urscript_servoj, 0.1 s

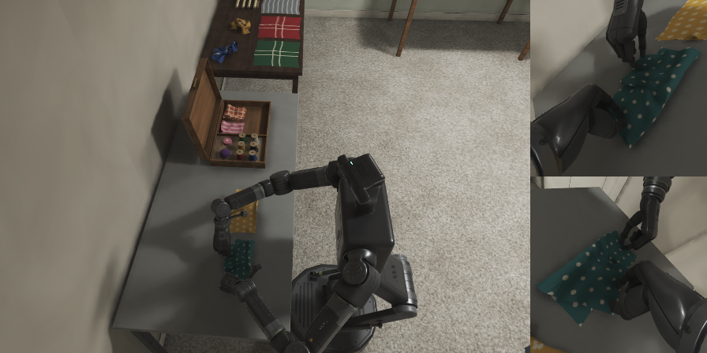R joints 61 12 -55 58 82 -77 -65, 535 -16 821, 0 -1 -100, -12 99 -1, 15, tips 15 26 124, 15 68 125, 6 44 74, -10 40 67, -21 38 60. L joints 54 48 -69 102 58 -49 26, 484 138 814, -9 -15 -98, -87 50 0, 0, tips 16 -37 123, 16 -57 125, 7 -44 73, -9 -41 64, -22 -40 58. Torso joints 290. Base. Camera 286 742 2336, 6 -62 -78, -100 -7 -2
servoj([1.0600, 0.2135, -0.9516, 1.0179, 1.4336, -1.3513, -1.1328]) # right
rq_move(216) # right
set_thumb([0.015, 0.026, 0.124]) # right
set_index([0.015, 0.068, 0.125]) # right
set_middle([0.006, 0.044, 0.074]) # right
set_ring([-0.010, 0.040, 0.067]) # right
set_little([-0.021, 0.038, 0.060]) # right
servoj([0.9485, 0.8318, -1.2051, 1.7811, 1.0146, -0.8579, 0.4540]) # left
rq_move(255) # left
set_thumb([0.016, -0.037, 0.123]) # left
set_index([0.016, -0.057, 0.125]) # left
set_middle([0.007, -0.044, 0.073]) # left
set_ring([-0.009, -0.041, 0.064]) # left
set_little([-0.022, -0.040, 0.058]) # left
set_torso([0.290])
set_base([0.000, 0.000, 0.0000])

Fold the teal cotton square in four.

servoj([1.0579, 0.2109, -0.9523, 1.0134, 1.4324, -1.3483, -1.1360]) # right
set_middle([0.005, 0.044, 0.074]) # right
set_ring([-0.010, 0.040, 0.066]) # right
servoj([0.9462, 0.8310, -1.2067, 1.7785, 1.0124, -0.8565, 0.4534]) # left
rq_move(250) # left
set_thumb([0.015, -0.034, 0.124]) # left
set_index([0.015, -0.059, 0.125]) # left
set_middle([0.007, -0.044, 0.072]) # left
set_little([-0.021, -0.040, 0.058]) # left
set_base([0.000, 0.000, 0.0002])
